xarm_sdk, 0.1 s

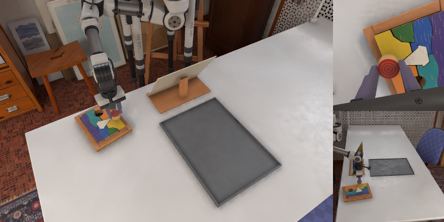R 511 -390 81, 0 1 -100, 18 -98 -1, 38. Base. Camera 1191 -417 852, -60 24 -77, 38 93 -1
arm.set_servo_cartesian([510.6, -389.8, 80.8, -179.6, -0.2, 10.2])
arm.set_gripper_position(293)
base.move(0.0, 0.0, 0.0)

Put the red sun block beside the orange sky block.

arm.set_servo_cartesian([471.9, -430.2, 77.8, -179.7, 0.0, 9.9])
arm.set_gripper_position(0)
base.move(0.0, -0.1, 0.0)
